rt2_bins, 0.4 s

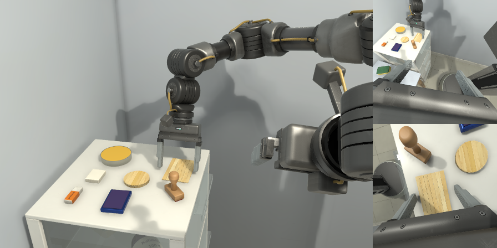R 507 -418 22, 12 30 -95, 93 -37 0, 93. L 389 20 284, -7 -77 -63, -97 21 -14, 110. Camera 611 410 550, -14 -89 -43, -99 16 -1

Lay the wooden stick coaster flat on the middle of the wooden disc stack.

0 128 128 120 128 128 128 39 128 128 128 128 128 128 0
